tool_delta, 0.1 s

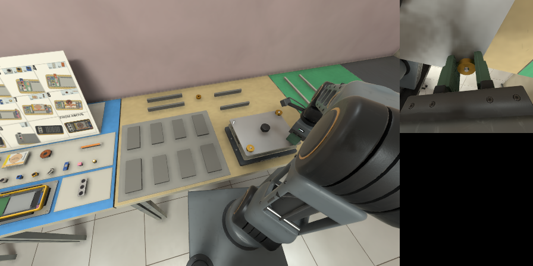R 350 469 316, 0 100 0, 75 0 66, 26. Base. Head -4 54. Camera 548, 0 81 58, 100 0 0

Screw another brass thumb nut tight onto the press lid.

R498499500500499558474 B500500500
